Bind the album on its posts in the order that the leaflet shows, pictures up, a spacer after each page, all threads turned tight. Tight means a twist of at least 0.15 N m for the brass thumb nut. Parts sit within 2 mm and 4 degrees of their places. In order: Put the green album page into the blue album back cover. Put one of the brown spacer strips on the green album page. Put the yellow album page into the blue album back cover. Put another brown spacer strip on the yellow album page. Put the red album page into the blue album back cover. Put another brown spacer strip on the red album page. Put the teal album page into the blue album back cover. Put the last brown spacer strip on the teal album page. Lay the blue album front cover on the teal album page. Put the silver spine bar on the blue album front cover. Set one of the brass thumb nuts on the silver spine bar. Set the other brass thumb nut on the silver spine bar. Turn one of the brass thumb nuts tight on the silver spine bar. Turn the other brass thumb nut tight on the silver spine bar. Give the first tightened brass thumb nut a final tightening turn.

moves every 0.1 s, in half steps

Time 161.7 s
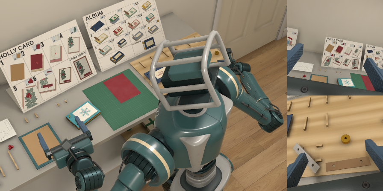C549 R591853610449557564578500563104e636823502 L441741431449507586586498551110e458810368

R523500507
hold
hold
hold
hold
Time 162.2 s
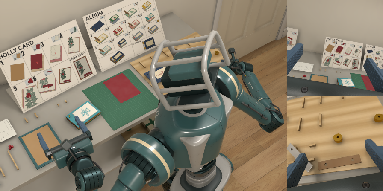C549 R594853611450557565579500561104e637822502 L440741431449507586586498551110e458810368

hold
R498500500
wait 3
R502518498502502500497
R505534493
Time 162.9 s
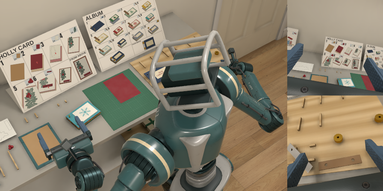C549 R594853611450557565579500561104e636823501 L440741431449507586586498551110e458810368

R505540493502500502500
R505536495
R504532497
R502524498
